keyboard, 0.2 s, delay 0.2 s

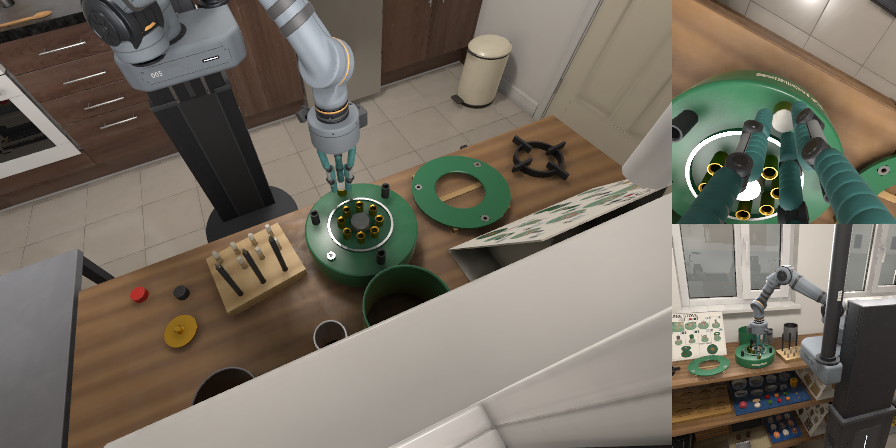R -40 587 531, 1 100 0, -4 0 100, 23. Base. Camera 687, -7 82 57, 100 9 0

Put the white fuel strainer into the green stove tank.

> a1 s1 z35
